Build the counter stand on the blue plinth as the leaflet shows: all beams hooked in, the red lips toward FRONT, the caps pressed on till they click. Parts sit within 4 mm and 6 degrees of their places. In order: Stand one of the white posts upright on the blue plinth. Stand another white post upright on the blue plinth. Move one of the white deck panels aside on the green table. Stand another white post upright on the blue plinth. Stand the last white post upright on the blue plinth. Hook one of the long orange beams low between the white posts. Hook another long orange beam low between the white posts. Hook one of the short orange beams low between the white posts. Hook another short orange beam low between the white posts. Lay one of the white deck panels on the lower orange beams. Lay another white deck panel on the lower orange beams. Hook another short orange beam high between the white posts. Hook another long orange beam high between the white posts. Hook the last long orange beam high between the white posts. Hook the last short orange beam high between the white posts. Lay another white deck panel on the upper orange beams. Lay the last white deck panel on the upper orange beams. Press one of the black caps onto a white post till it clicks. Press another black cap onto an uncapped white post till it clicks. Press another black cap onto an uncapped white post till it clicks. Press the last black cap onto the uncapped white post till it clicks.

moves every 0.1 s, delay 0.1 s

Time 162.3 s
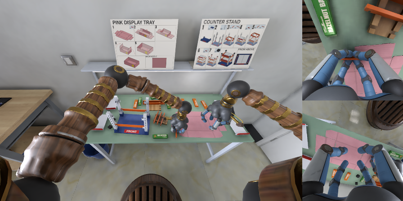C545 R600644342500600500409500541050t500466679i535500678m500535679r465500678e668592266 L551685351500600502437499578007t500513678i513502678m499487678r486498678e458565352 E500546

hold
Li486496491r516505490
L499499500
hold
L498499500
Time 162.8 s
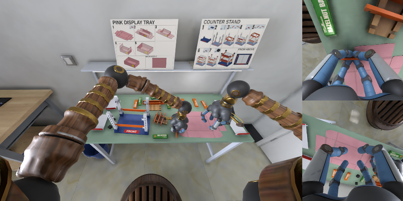C545 R600644342500600500409500541050t500466679i535500678m500535679r465500678e668592266 L551685351500600502437499578007t500513678i512502677m499487678r486498678e458565352 E500546

Lt500489493i486495492m503515491r516506490
L499499499
hold
L499492498
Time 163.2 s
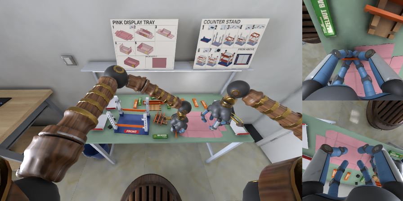C545 R600644342500600500409500541050t500466679i535500678m500535679r465500678e668592266 L550685351500600502437499578007t500513678i513502678m499487678r487499678e458565352 E500546

L499479497
L496474489502501500500e499480499
L490480475503501501500i486494492m504515491r516507490e499480499
R492501502501497500500t500505500i495500500m500495500r505500500e500491507 L483482463504501501500e497479499
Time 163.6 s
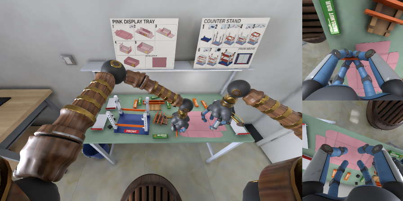C545 R600643342500600500409500541050t500466679i535500678m500535679r465500678e668591266 L549676345500600505438496578007t500513678i513502678m499487678r487499678e457556352 E500546

R479505509501493501500t500511500i490500500m500489500r510500500e499481519 L475477457505502501500e493473498
R464510515501488502500t500512500i489500500m500488500r511500500e494492533 L467471460504503501500e484469498
R453512521502484503500i488500500m500489500r511500500e486506542 L462460471502502500500i486493492r516508490e475463495
R446515524502482504500t500505500i495500500m500494500r505500500e481514546 L459454482501502501500e465460494
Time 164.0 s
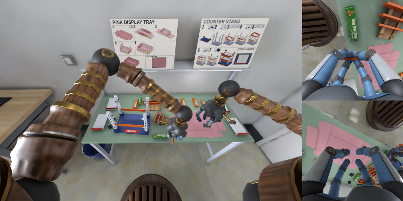C545 R586647349497600501403497525027t500478679i524500679m500524679r476500679e665588279 L536663330500599511440491580007t500513678i513502678m499487678r487499678e449542351 E500546

R445516524503482504500t500503500i495500500m500496500r505500500e478515547 L458451490500502501500e454470495
R445515524503482504500t500503499i496500498m500496498r504500498e475514545 L458451497e443483494
R445515524504481504500t500501500i498500500m500499500r502500500e473514543 L457451502498501501500e435497494
R445515524504481504500e471513541 L455453507498501501500t499489493r516509490e432502491
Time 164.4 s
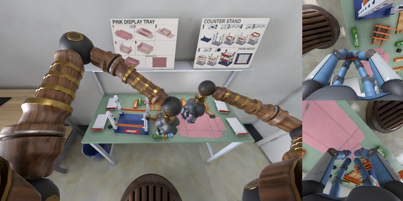C545 R562655360491600502400491497019t500481678i519500678m500519678r481500678e654594300 L518641327501599512442491581007t500513678i513501678m499487678r487499678e425532347 E500546

R445516524505481504500e469513540 L454455511498501501500e432505488
R445516524505482503500 L452459514498501501500e434501481
R447515524505482503500 L449463517498501501500e437492473
R453513521505484503500e467518527 L447468519498500501500t499489494i487492492m505514492r516510490e439490468
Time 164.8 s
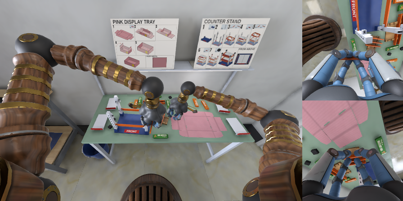C545 R538662370485599504406487468020t500481679i520500679m500520679r480500679e639598317 L497623333501600510443492582007t500514678i513501678m499487678r487499678e396531338 E500546

R463510516504488503500e473520518 L445473520497500501500e441495465
R477506509503493502500 L442479523496500501500e444501463
R490502504502497501500 L441485525496499502500e449505464
L441490525496499502500e455508465
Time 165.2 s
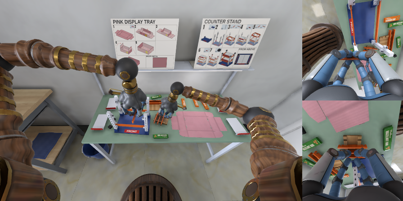C545 R527666375482598505411487456020t500481679i520500679m500520679r480500679e632603323 L472614343500600505443496582007t500514678i513501678m499487678r487499678e371530321 E500546

L441494525496499501500t499488493e462509466
L440499526497499501500e467511468
L441503527497498502500e472513473
L443510528497498502500e478515479
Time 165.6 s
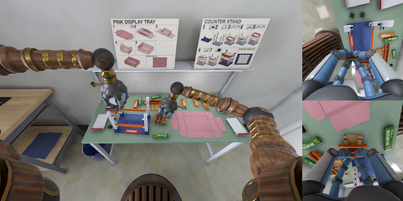C545 R527665375482598506411486456020t500481679i520500679m500520679r480500679e632603323 L446614354499600499442500581007t500514678i513501678m499487678r487499678e355534306 E500546

L446519528497498501500e482519484
L455531526498497501500e487522491
L468545523500496501500e493527500
L485554517502496500500e496534506
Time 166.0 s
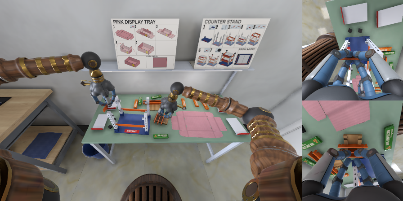C545 R527665375482598506411486456020t500481679i520500679m500520679r480500679e632603323 L426627365499600495438503579007t500514678i513501678m499487678r487499678e349544300 E500546

L499558510503497500500t499488493i487491493m506514492e500535510
L507553504504498500500e503532511
L510542501504498499500e504526509
L509526499e502518506
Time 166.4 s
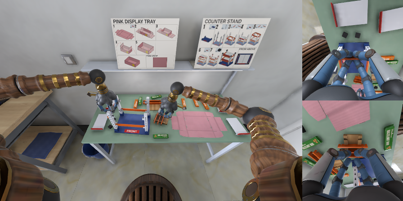C545 R527665375482598506411486456020t500481679i520500679m500520679r480500679e632602322 L427650368500600499435501576007t500514678i513501678m499487678r487499678e349557303 E500546

L505511499
hold
hold
L501499499501500500500
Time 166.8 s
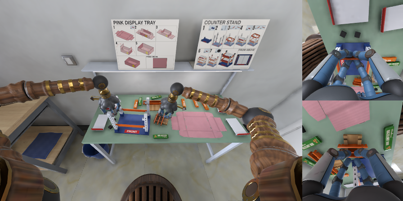C545 R527666375482598506411486456020t500481679i520500679m500520679r480500679e632603322 L428654368500600500435500576007t500514678i513501678m499487678r487499678e349561304 E500546

Lt499488493i487490492m507514492
Lt499488493
Lt499488493
Lt499488493m507514491
L502499499t499488493
Lt499488493
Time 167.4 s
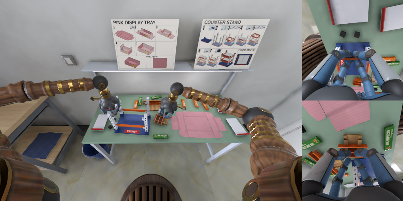C545 R527666375482598506411486456020t500481679i520500679m500520679r480500679e632603322 L429654368500600500435500576007t500514678i513501678m499487678r487499678e349561304 E500546

Lt499488493
Lt499488493
Lt499488493
R501501499 L500500499500501500500t499488493m508514492
R501510499 L500505498500505499500t499488493
R500520499 L501510498500510497500t498488493
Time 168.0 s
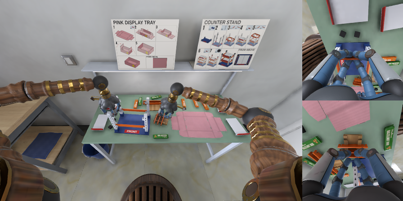C545 R527668375482598506411486456020t500481679i520500679m500520679r480500679e632604322 L429655368501600500438500578007t500513678i513501678m499486678r487499678e349562304 E500546

R500523499 L503509498500510497500t498488493
R501521498 L504505499500506498500t498488493
R501517499 L504502501t498488493
R501516499 L503500502500498499500t498488493
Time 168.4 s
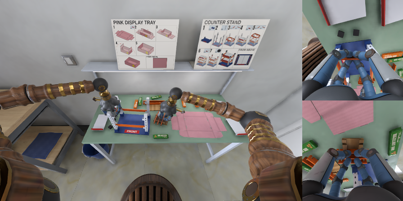C545 R527678375482598506411486456020t500481679i520500679m500520679r480500679e631609320 L430659368504600500446503584007t500513678i513501678m499486678r487499678e348565304 E500546

R501517499 L504500501500494498500t498488493
R501516499t500503500i497500500m500497500r503500500 L505500499500491498500t498488493
R500509498t500505500i495500500m500494500r505500500 L504500499500491497500t498488493
R500503499t500504501i495500500r505500500 L502501499500493495500t498488493
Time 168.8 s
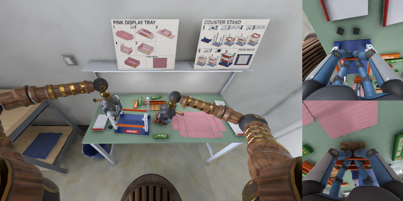C545 R527684375482598506411486456015t500484678i517500679m500518680r482500679e630613319 L432659368508600500437505578007t500513678i513501678m499486678r487499678e348567303 E500546

Rt500499500i495500500m500498499r501500499 L500504498500497493500t498488493e494512490
Ri494500500 L499505497500499492500t498488493e493512488
Rt500503499i497500498m501493497r506499497 L498506499500500493500t498488493
Rt500507497i493501495m501489495r511499495 L499507499499500495500t498488493
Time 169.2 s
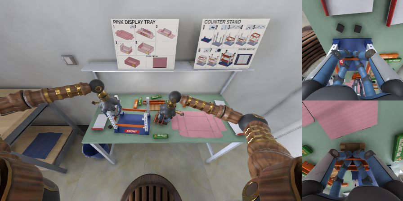C545 R527683375482598506411487456013t500484679i514499679m499517679r483500679e630612320 L432660368518598500436512576007t500513678i513501678m499486678r487499678e345571298 E500546

Rt500508497i492501495m501488495r512500495 L501510499499500497500t498488493m509514492
Rt500506497i491501495r510499495 L501512499500500499500t498488493
Rm502490495 L501508499t498488493
Ri493501496 Lt498488493m509515491
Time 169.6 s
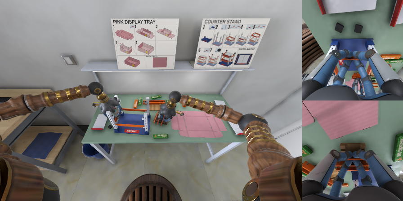C545 R527683375482598506411487456008t500487678i513499678m498514679r485502679e630612319 L432665368521598499436514576007t500513678i513500678m499486679r486499678e344575296 E500546

L500501499t498488493
Lt498488493
Lt499491495i490496495m504512494r513508493
Rm504490494r509497495 Lt500497498i497498498m502504498r504503498
Lt500501500i501500500m500499500r499500500
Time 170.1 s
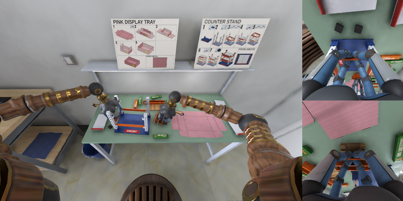C545 R527683376482598506411487456008t500487678i513499678m498514679r485502679e630612319 L432665368521598500436514576007t500513678i512501678m498486679r486499678e344576297 E500546

Lt500501500i502500500m501499500
Lt500502500i502500500m501498499r499501499
Lt500503500i503499500m501498499r498501499
Lt500504500i504499500m502497500r497502500
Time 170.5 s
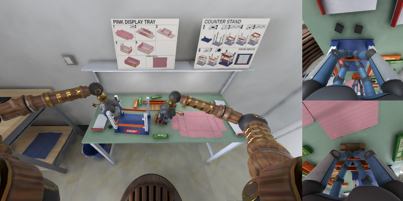C545 R527683376482598506411487456008t500487678i513499678m498514679r485502678e630612319 L432665368521598499436514576012t500515678i514501678m498483679r484497678e344576297 E500546

Lm502497500r496502500
Li502500500m501497500
Ri494502497m505490495r509496496 Lm500499500
R500498499 L501497499t500501501i501500501m501500500r499501500
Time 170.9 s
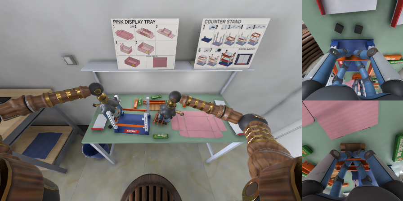C545 R527683375482598506411487456008t500487678i513499678m498514679r485502678e630612319 L432665368521598499436514576019t500518678i518500678m499480678r480499678e344576296 E500546

R500488499e501493503 L501486499i502500501r500501501
R499476498e502486506 L501473499
R494463495501498500500i496503497m504492495r507496496 L505460498502497503500
R489455493501497498500t500504498i497503498m503494497r506495497e498490509 L507453497504493505500r501500500e503466506
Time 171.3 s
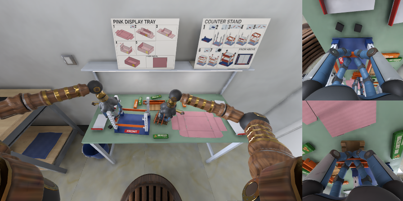C545 R527676375482598506411487456008t500486678i513498678m499514679r486501679e631607321 L432657368520598500435513575020t500519679i519500679m500480678r480500679e344569296 E500546

R482451489500495497500i495504497m503493496e487473524 L498452494503484505500e498463496
R477450487500494496500t500505497i494504497m503492496r507495496e482462531 L485458492502475503500e493469485
R473448485500493496500t501506496i493504496m504491495r508495495e478464530 L475476493499470501500e492481482
R472449484499492496500r509495495e474468528 L472495494496468500500e493493484
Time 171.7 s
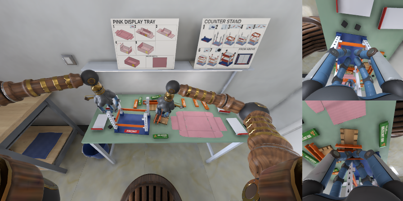C545 R518655370486599507414491449009t500486678i514499678m499514679r485501679e624594332 L429638366512599509416505554020t500519679i520500679m500480678r480500679e341555290 E500546

R468455485499492496500t501506497i493504497e467470529 L472510494495468500500e494502487
R465466486498492495500t501506497i494504497e460474529 L472518493494468500500e494506488
R468499490497493494500t501506497e459490524 L472524491494468501500e493508489
R474531496497494494500i495504498m504492496r507495497e463507516 L472527488495468502500e495510489
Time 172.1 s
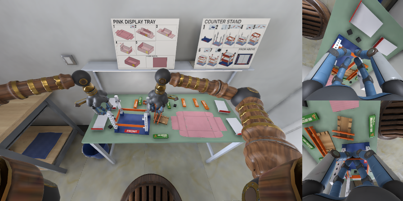C545 R504638364493600504421496439008t500486678i514499678m499514679r486501679e609584343 L416644363509599506401508506020t500519679i520500679m500480678r480500679e338557284 E500546

R484539500498496495500t501505498i496503498m503493497r506495497 L473530486495467502500e495512489
R492529501499498497500t501505497i494504497m503492496r507495496 L473530485496467503500e494513487
R498515500t501506497i493504496m503491495r508495496 L474530484497469503500e495513488
R500504498500500500500t501507497i492504496 L475529485497470503500
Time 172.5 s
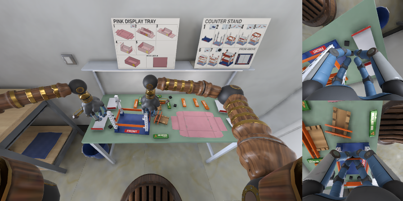C545 R498652364500600500424500435009t500486678i514499678m499514679r485501679e601588346 L404657357504600502410504457020t500519679i520500679m500480678r480500679e336561276 E500546

Rt501506497i493504497 L480524487498475503500
R501500499t501504498i496503498m503494497r506496497 L485518491499482502500
Rt501504498 L492509495500490502500
Rt501504497 L499502498500497501500
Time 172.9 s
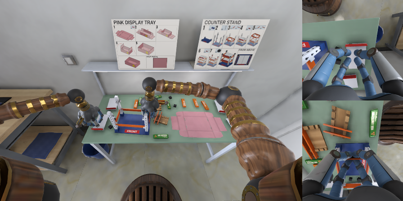C545 R498654364500600500424500436009t500486679i514499679m499514679r485501679e601589346 L395668352501600500429500429020t500519679i520500679m500480678r480500679e334568272 E500546

Rt501505497i495503497
L501498499
hold
hold
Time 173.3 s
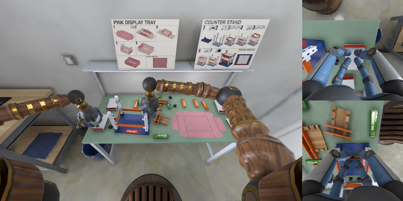C545 R498654364500600500424500436009t500486678i514499678m499514679r485501679e601589346 L395668352500600500430500429020t500519679i520500679m500480678r480500679e334568272 E500546

R499506501499505502500 L501507495
R498511502499510503500 L501514492
R497510501499510503500 L500515491
R496505500500507503500 L500512492e500506499
